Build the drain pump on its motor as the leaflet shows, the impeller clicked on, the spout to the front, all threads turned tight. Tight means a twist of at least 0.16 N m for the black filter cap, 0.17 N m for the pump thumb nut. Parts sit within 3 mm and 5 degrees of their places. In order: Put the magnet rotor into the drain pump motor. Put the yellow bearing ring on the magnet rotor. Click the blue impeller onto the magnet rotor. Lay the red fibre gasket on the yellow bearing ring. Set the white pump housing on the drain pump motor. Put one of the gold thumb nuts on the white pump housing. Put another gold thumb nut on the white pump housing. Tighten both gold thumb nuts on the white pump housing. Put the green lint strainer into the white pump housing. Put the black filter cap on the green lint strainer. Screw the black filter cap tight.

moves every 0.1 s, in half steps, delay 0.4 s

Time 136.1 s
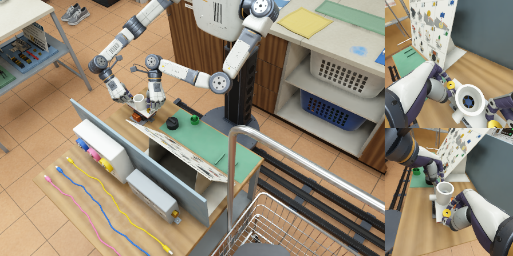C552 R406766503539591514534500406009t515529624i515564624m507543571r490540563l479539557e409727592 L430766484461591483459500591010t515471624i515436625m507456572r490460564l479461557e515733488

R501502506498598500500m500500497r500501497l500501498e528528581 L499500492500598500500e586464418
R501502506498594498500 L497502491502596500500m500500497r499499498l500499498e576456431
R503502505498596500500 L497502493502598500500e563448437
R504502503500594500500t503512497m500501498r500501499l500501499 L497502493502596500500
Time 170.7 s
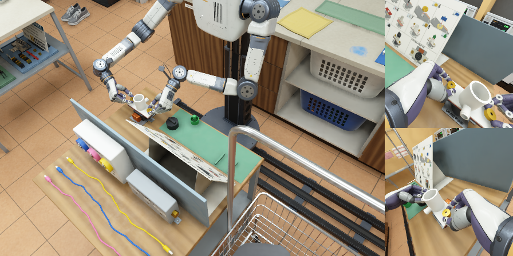C552 R406767504581557487484501401008t514531624i515563625m507544565r490541557l479540552e417737599 L431767484419558488485500599008t515470624i516437625m507456564r490459557l478459552e546755499

R501500504498538500500 L501498494500538500500
R503500505498542500500 L501500492500542500500e540474437
R501500504498532500500 L501498494500532500500e530476450
R502500502500516500500
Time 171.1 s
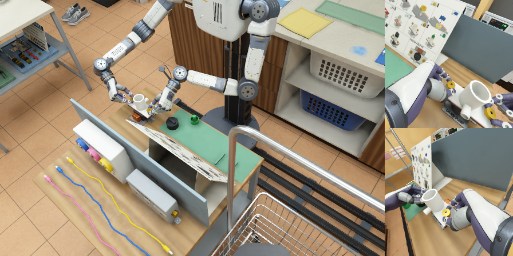C552 R406768504581557485482501402008t514531624i516563625m507545563r490541556l478541551e417738601 L431767484419558490488500599008t515470624i516438625m507455563r490458556l478458551e547754498

R500500500
hold
hold
hold
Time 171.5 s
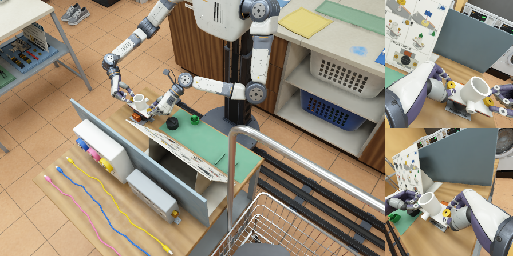C552 R406767504574557465458500409008t513531623i516563625m507545563r490543556l478542550e422742613 L431767484419558511513500599008t515470624i516438625m507455563r490458556l478458551e554750488

hold
Rt508537482
hold
L500498498
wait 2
R502500500500518500500 L501498496500516502500
R504500503500534500500 L499498494500534502500
R503500505500542502500 L499498492500542500500e523454433
R504500503498540502500 L499500492500540500500e516450434
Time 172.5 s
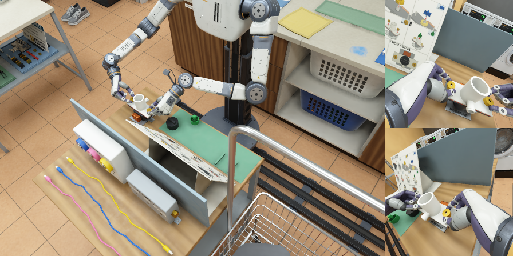C552 R406767504574557464456500410008t514531623i516563625m507545563r490543556l478542550e422742614 L431767484419558512514500599008t515470624i516438625m507455563r490458556l478458551e554750487

R502500502498526500500 L499498494500526500500
hold
Rt510537482i508462479
Lt506460480r500499500
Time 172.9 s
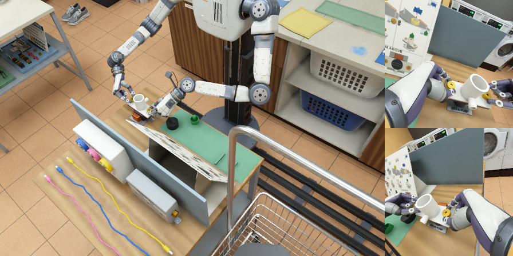C552 R406768504566558452441501420008t513531623i516563625m507545563r490543556l478542550e426743621 L431767483423558526532500595008t515470624i516438625m507455563r490458556l478458551e558745480

hold
R500500500500510500500 L500500498500508500500
R504500501500526500500 L499500496500524500500
R504500501500530500500 L497498493500538500500
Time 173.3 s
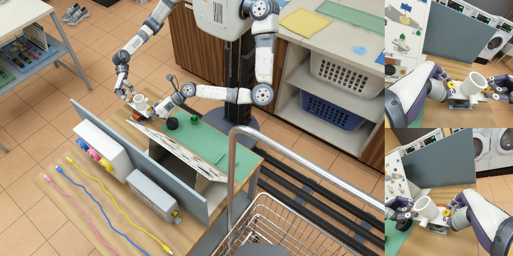C552 R406767505560557445432500426008t513531623i516563625m507545563r490543556l478542550e428744624 L431767483426558535542500591009t515470624i516438625m507455563r490458556l478458551e559741474

L497498493500542500500
R500500498 L497498493500532500500
L499498496500516500500
hold
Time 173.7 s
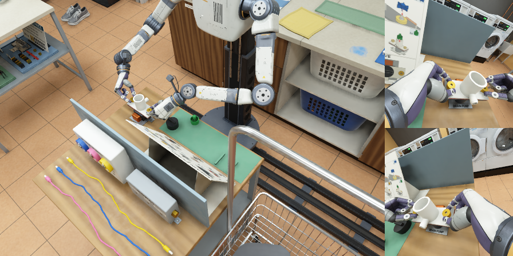C552 R406768505556558441427501432008t514531623i515563625m507545563r490543556l478542550e430745626 L431767483429558540549500587009t515470624i516438625m507455563r490457556l478458551e559738471

hold
R502500498500518502500
R504500501500532502500
R504498501498528500500
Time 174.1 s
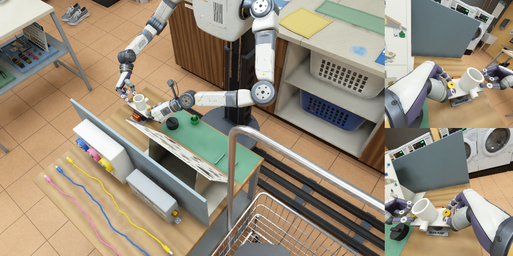C552 R406767505552557437423501437008t513531623i515563625m507544563r490543556l478542550e432746627 L431767483439558554566500575009t515470624i516438625m507455563r490457556l478458551e557727462

Rt511537482i508463480m500501500
R503500494
hold
hold
